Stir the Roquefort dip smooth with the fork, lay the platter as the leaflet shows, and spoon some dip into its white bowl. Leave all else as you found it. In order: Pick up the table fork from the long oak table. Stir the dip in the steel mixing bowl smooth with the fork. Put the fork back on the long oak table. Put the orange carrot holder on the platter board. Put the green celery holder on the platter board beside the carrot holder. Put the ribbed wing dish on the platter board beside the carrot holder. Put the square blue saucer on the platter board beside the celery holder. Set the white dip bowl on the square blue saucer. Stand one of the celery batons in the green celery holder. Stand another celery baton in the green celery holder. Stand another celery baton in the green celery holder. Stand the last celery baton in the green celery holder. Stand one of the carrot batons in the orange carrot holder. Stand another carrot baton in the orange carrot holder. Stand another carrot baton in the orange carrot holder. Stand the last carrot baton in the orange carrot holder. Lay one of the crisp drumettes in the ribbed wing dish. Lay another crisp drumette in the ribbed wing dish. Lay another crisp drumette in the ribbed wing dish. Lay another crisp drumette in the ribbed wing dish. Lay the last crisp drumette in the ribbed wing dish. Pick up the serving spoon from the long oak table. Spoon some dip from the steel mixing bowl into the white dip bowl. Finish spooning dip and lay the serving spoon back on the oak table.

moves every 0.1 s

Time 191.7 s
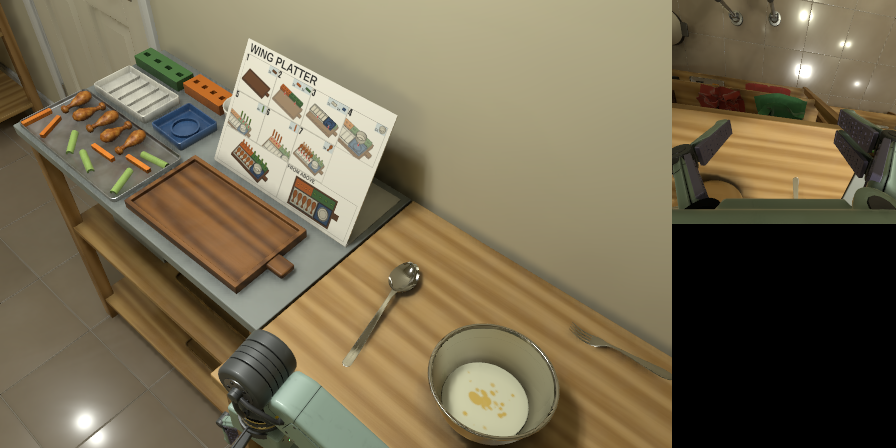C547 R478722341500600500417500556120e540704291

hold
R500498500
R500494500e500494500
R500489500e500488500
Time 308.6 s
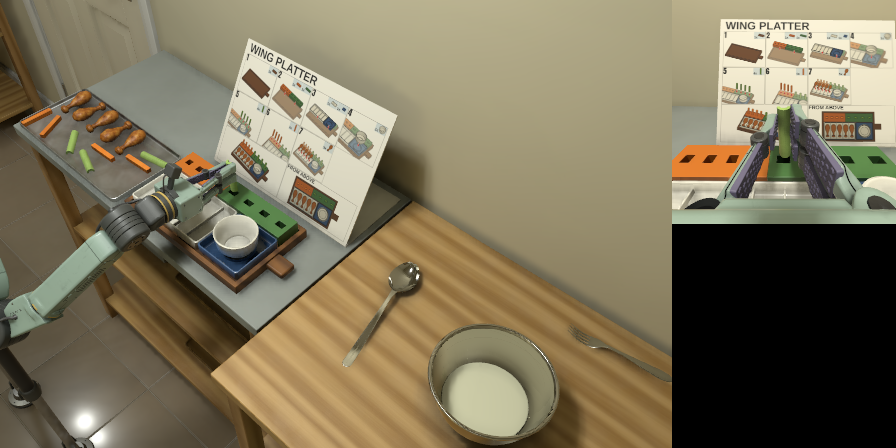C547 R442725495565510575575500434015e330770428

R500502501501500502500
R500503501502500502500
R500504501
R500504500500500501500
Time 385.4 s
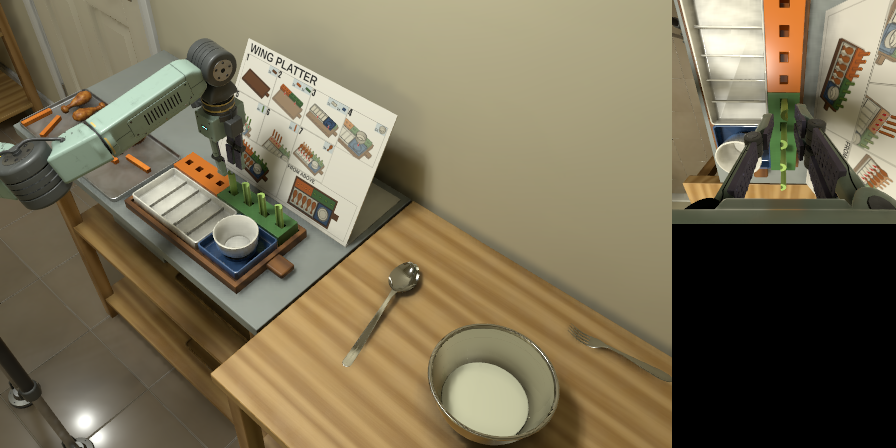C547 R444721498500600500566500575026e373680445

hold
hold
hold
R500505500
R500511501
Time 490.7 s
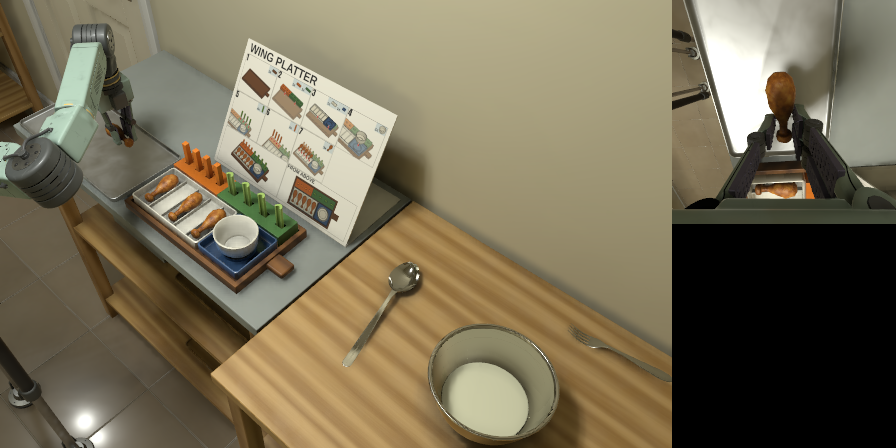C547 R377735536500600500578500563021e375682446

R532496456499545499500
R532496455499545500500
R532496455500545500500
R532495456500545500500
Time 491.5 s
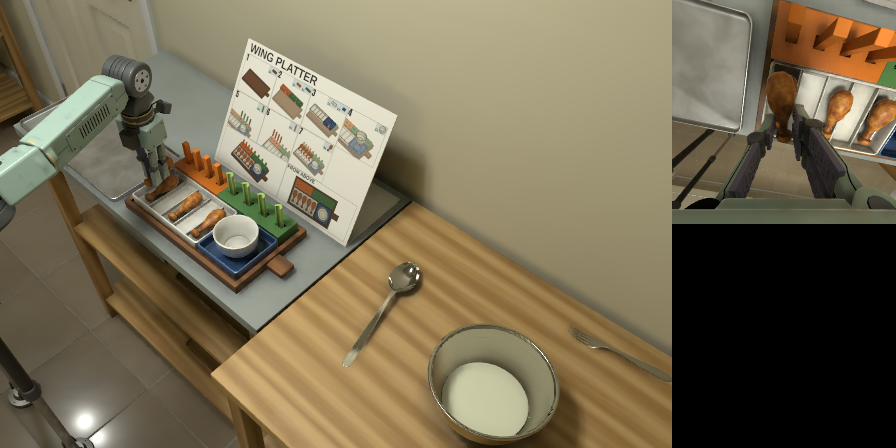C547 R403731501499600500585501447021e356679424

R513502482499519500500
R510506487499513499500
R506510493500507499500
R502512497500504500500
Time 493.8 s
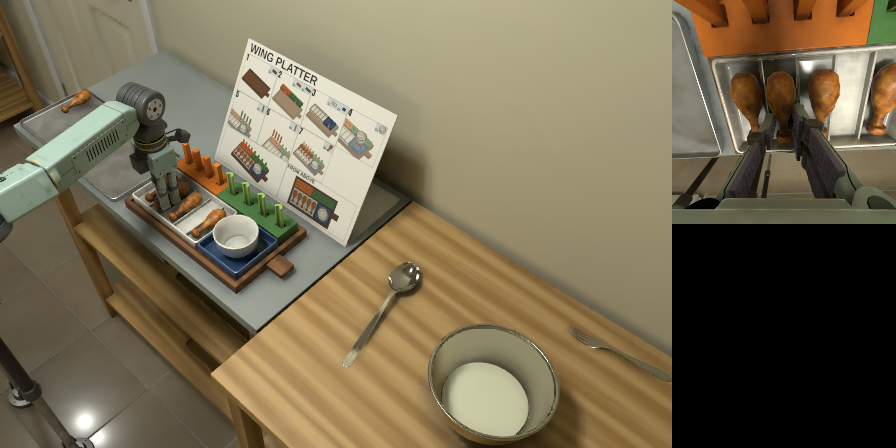C547 R407742495499600500570500429021e355683422

hold
hold
R500500500500500500510
R500500500500500500504
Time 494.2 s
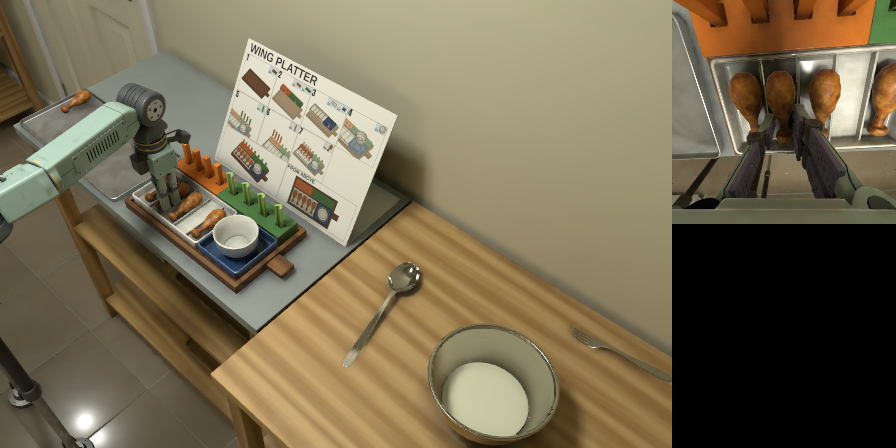C547 R407743495499600500570500429024e355683422

hold
hold
hold
R500497500
R500492500
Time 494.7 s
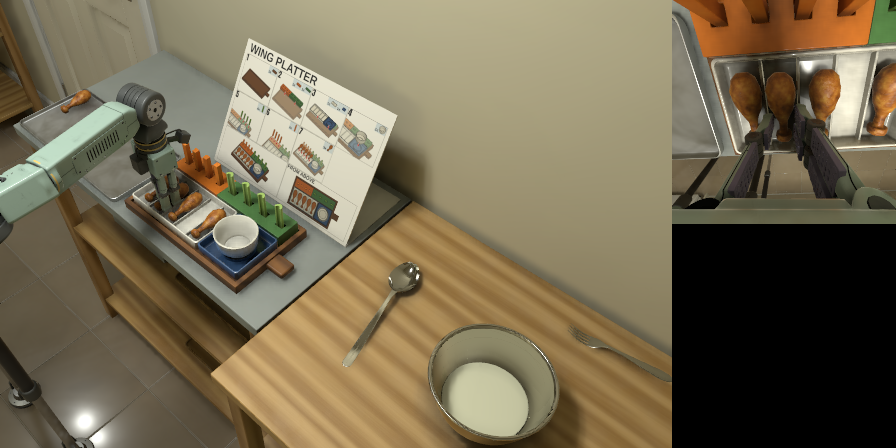C547 R407742495499600500570500429025e355683422

R500486500
R500481500
R500483500
R500488500500501500500
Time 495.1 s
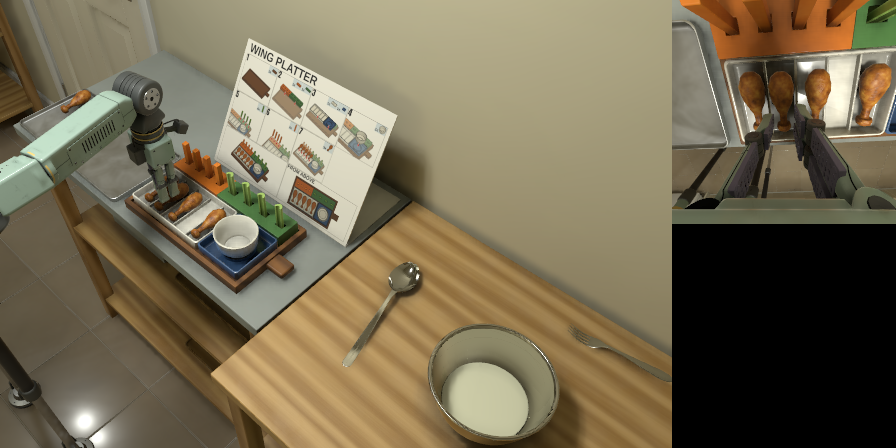C547 R407735495500600500570500429025e354680423

R500494500
R500497500
hold
hold
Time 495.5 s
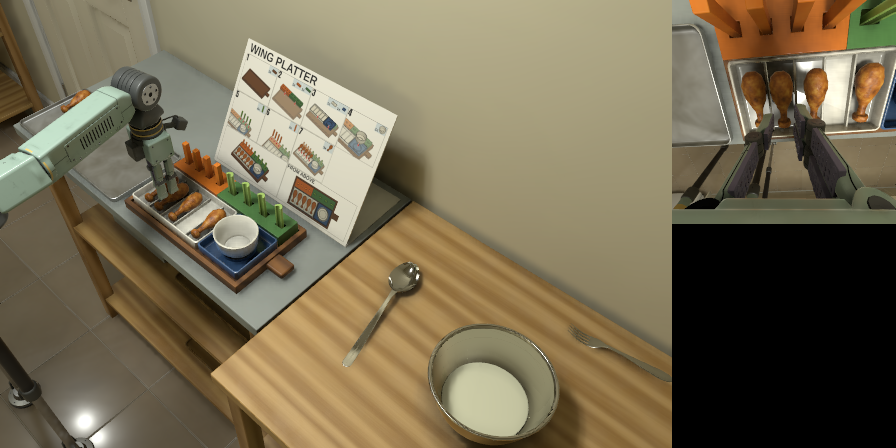C547 R407734495500600500569500428025e354679423

R499501501500500500513
R493501508500499500500
R485501518
R473500533500498500500
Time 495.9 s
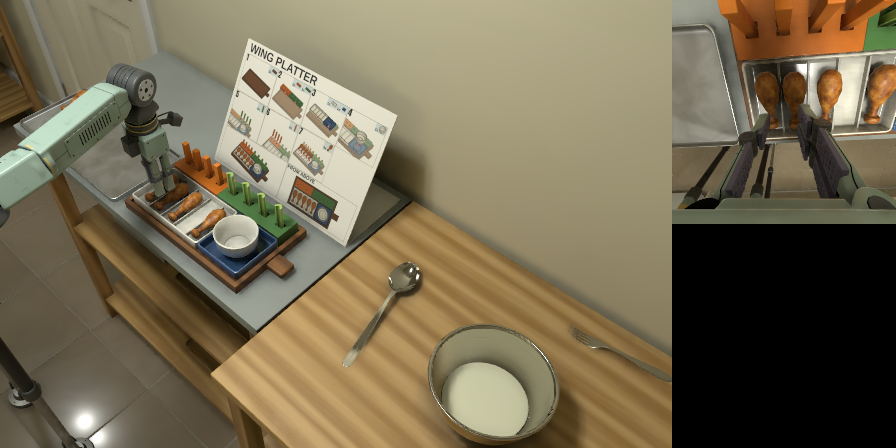C547 R403734500500600500570500429038e354678424

R462500546500498500500
R457501551500498500500e524504520
R456502552500498500500e528506524
R456502553501497500500e527497532
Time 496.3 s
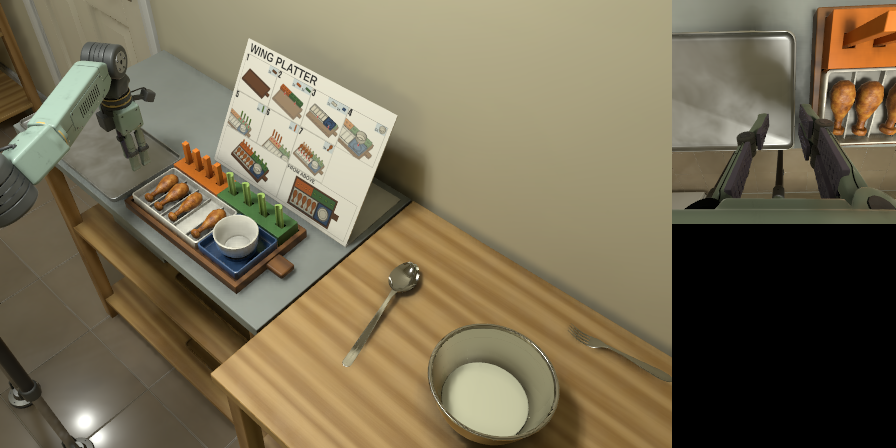C547 R384735522501600499573499431038e363678432

R456501553e531502538
R456500552501498501500e533505546
R455501553501497501500e533506553
R456501552e529503558
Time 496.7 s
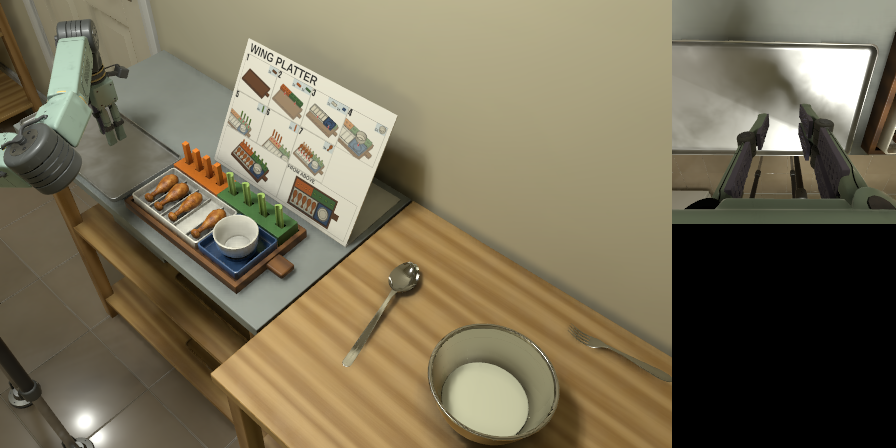C547 R365735544500600500575499434038e376678452

R455501553501498501500e523497563
R456502554500497501500e521503570
R457501552500497500500e516507572
R456501552501498500500
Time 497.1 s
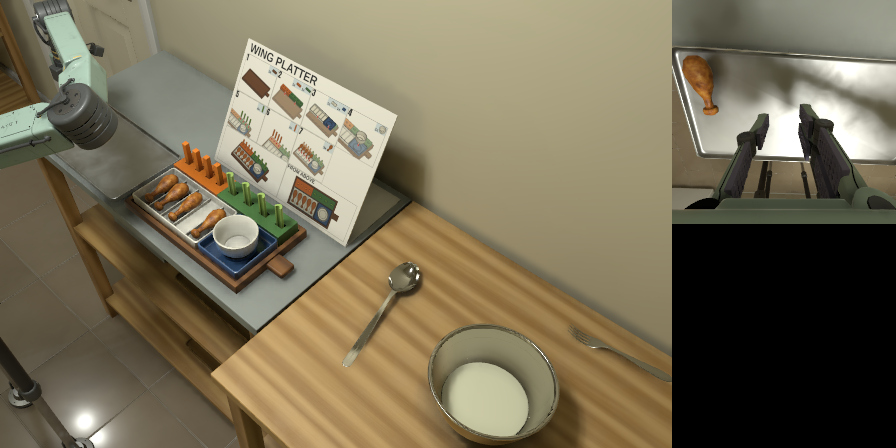C547 R345735566500600499578499437038e384678482

R458501550501498500500
R464501543501498500500e497505560
R472501534e498515548
R481501525501499501500
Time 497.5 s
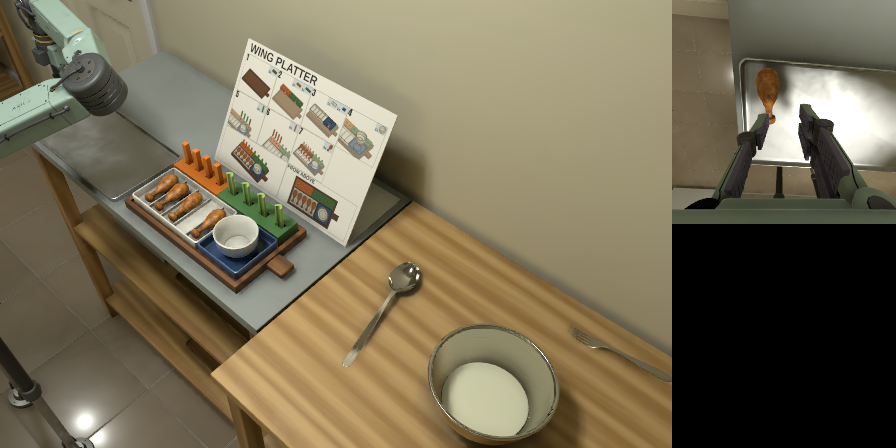C547 R331736583500600499579499439038e383679508

R488500516
R493500508
R497500504
R499500502
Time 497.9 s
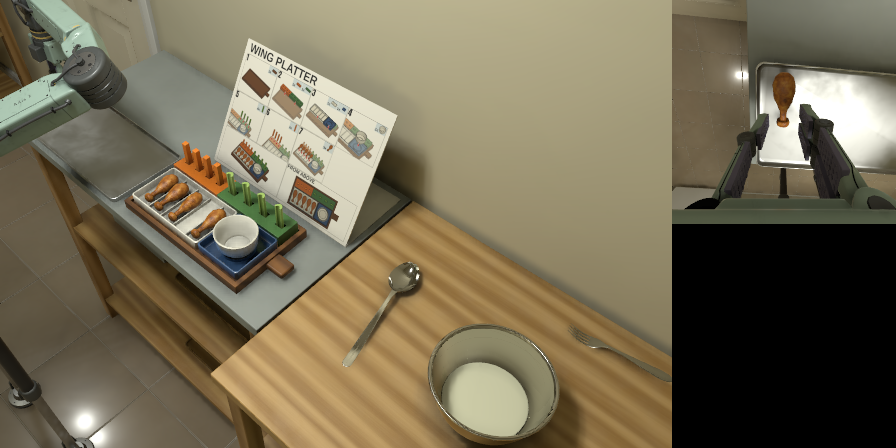C547 R328736587500600500579500439038e381680514

hold
hold
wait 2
R500503500
R499507499500502500500
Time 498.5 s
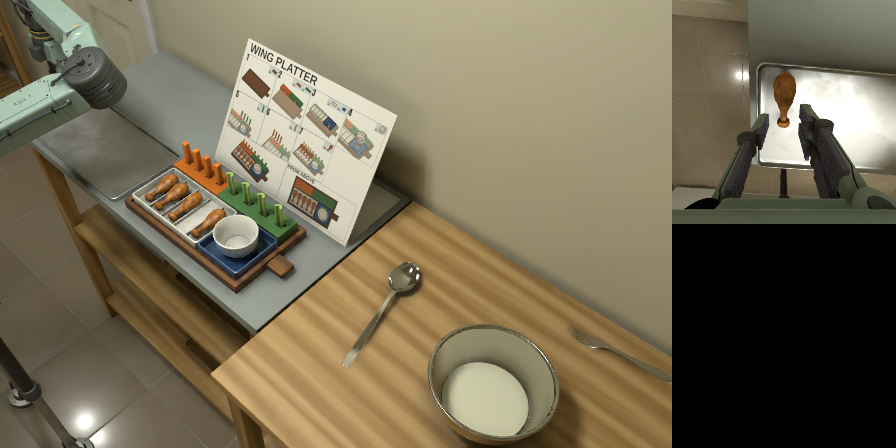C547 R328736587500600500579500439038e381680514

R499514499500503500500
R499519499
R500520499500501500500
R500517500
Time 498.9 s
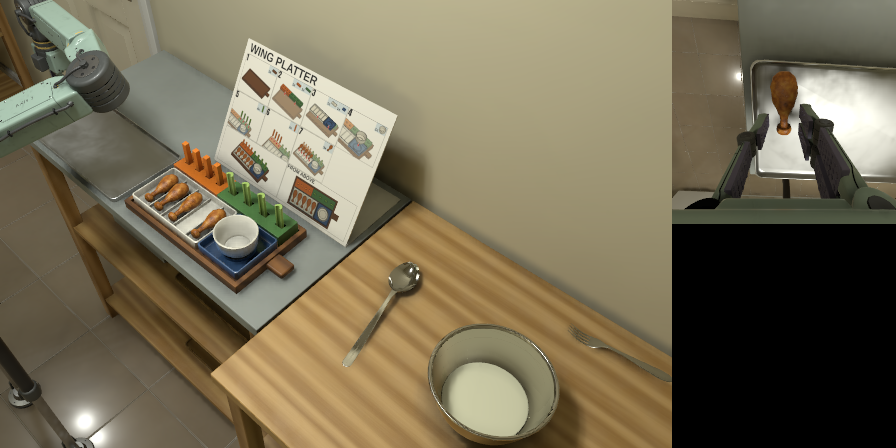C547 R328744586500600500577500437038e382682514

R500512500
R500507500
hold
hold
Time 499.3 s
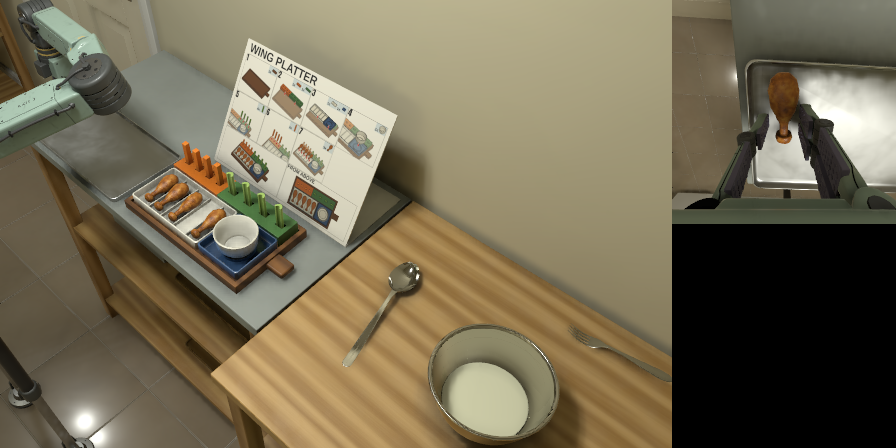C547 R328747586500600500577500436038e383684514

hold
R500500500500500500480
hold
hold
hold
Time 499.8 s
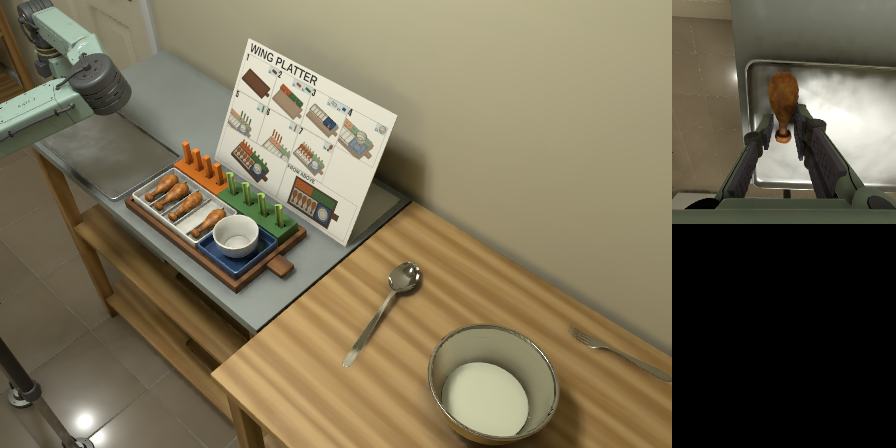C547 R328747586500600500577500436023e383684514

hold
hold
hold
hold
R500490500
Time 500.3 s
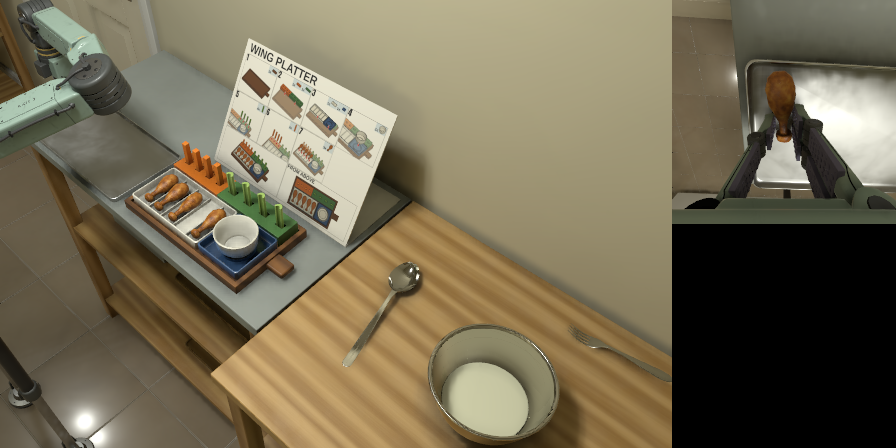C547 R328747586500600500577500436021e383684514

R502479497
R512469486
R524467473500501500500
R534478461e509500447
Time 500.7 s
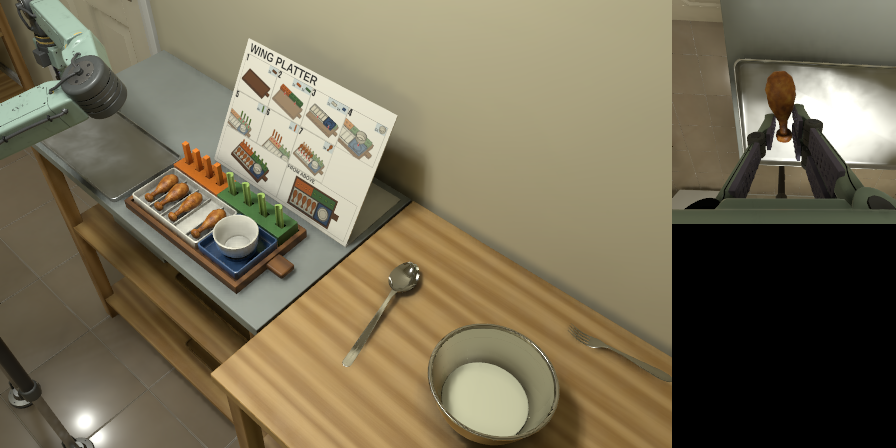C547 R335734578500600501577500436021e383679505

R539492455500501500500e509509439
R543499451e506515434
R544499450499501500500
R543499451499501500500
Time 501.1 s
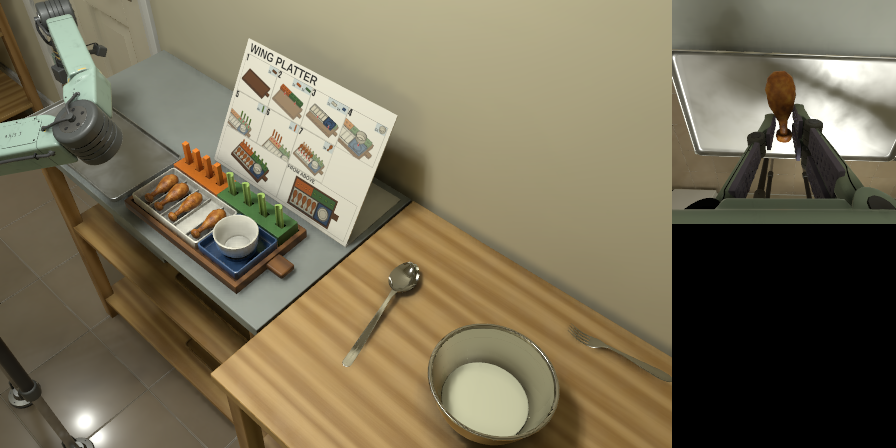C547 R353733558500600501576501435021e386684478

R543499451499502500500
R544499450e479499436
R542499451499501499500e475496442
R543499450499501499500e473499447
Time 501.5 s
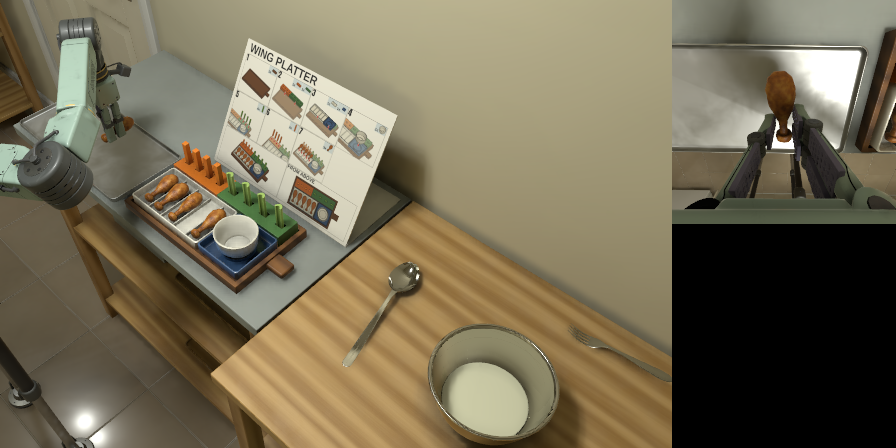C547 R371733537500600501574500433021e379687451

R543499451e471497453
R544498450499501500500e471500457
R544498450499502500500e472498465
R542499452e472492471
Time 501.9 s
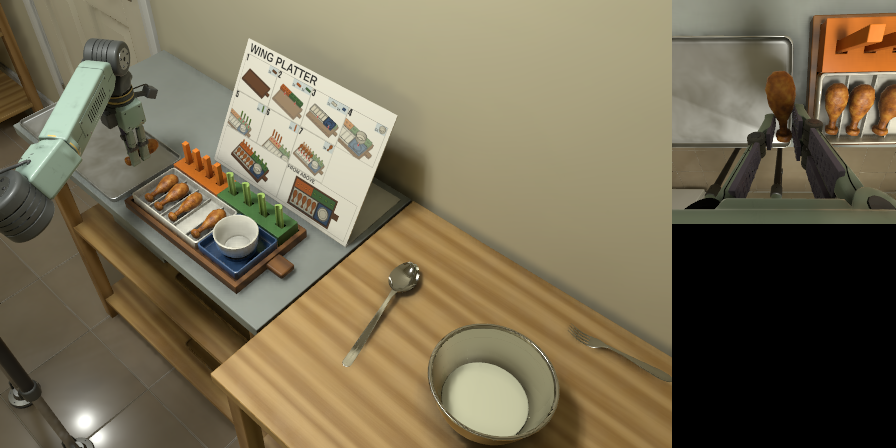C547 R390732516499600500573501432021e367687432

R543499451500501499500
R542498452500501499500
R543499452499502499500
R542499453e487494491
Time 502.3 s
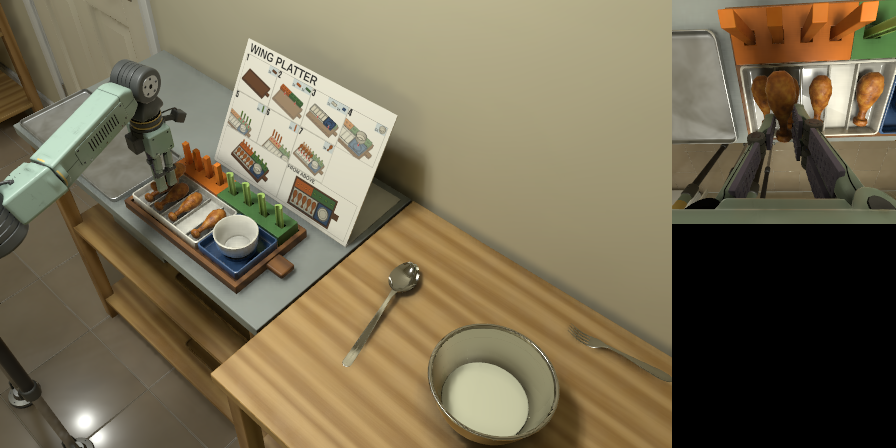C547 R409731495499600500572501430021e358688423

R539500456e489490494
R531502465500501499500e494497496
R524506474e499503498
R514511486
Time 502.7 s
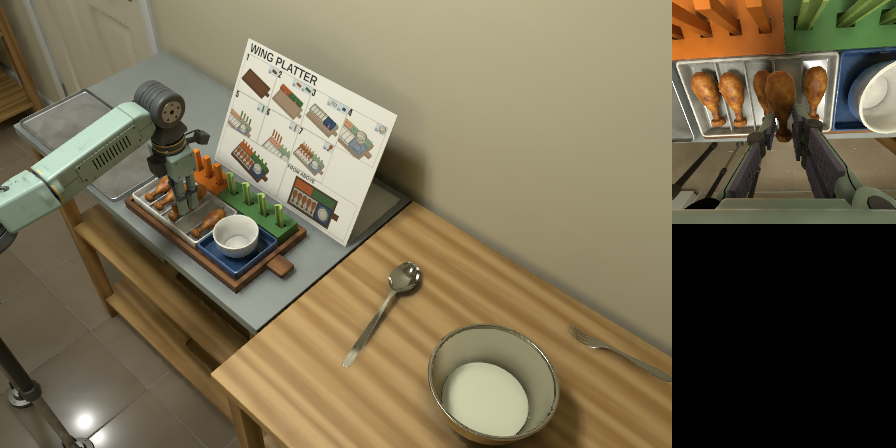C547 R422733481500600501571501430021e355686421

R506512495
R501509499
R500505500
hold
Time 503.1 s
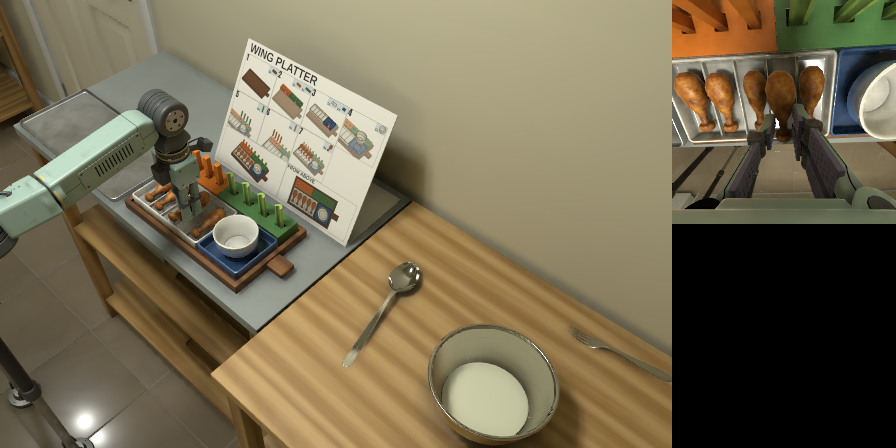C547 R422736481500600500571500430021e355688421

hold
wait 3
R500501501
R501504501
R501506500500501500500
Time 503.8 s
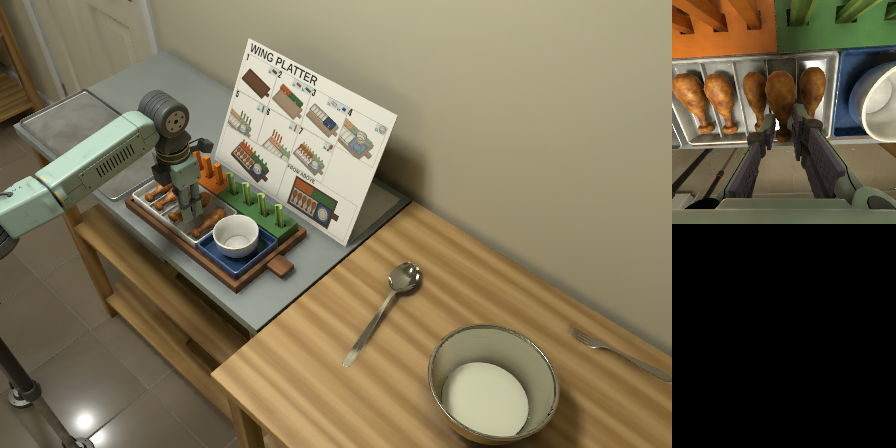C547 R422737481500600500571500430021e356688421

R500506500
R500505500
R500505500
R500506500
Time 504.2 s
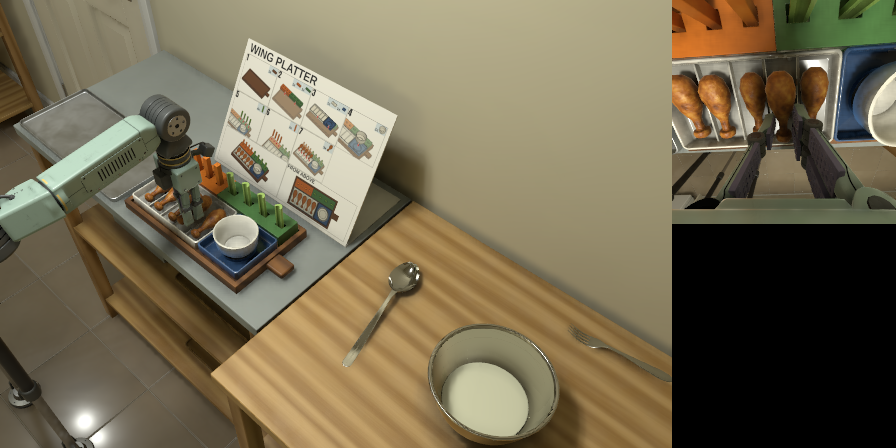C547 R422740481500600500571500429021e356690421

R500506500
R500505500
R500505500
R500505500
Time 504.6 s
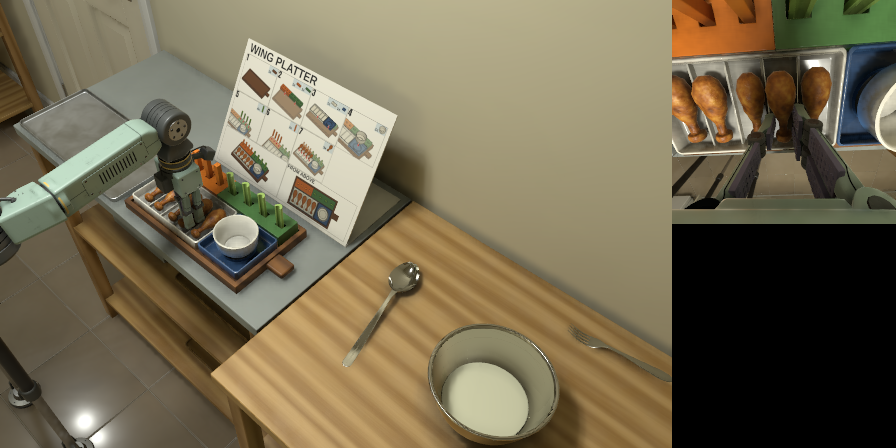C547 R422742481500600500570500429021e356691420

R500503500
R500501500
hold
hold
R500500500500500500504
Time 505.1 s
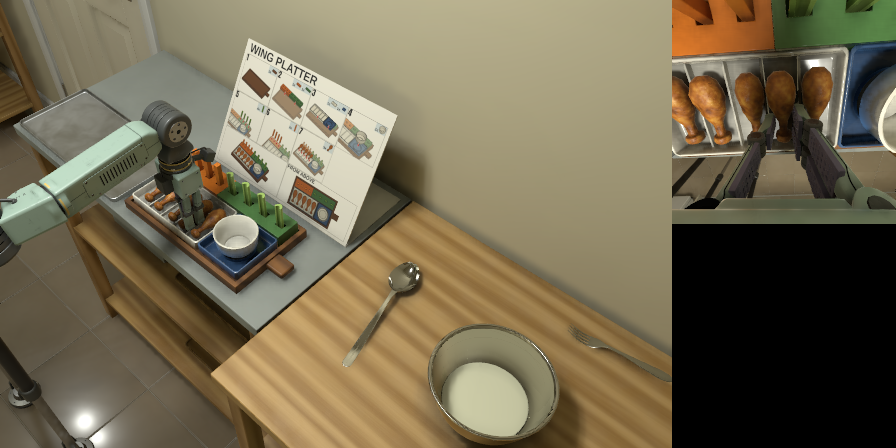C547 R422743481500600500570500429021e356691420

hold
hold
hold
R500499500
R500495500
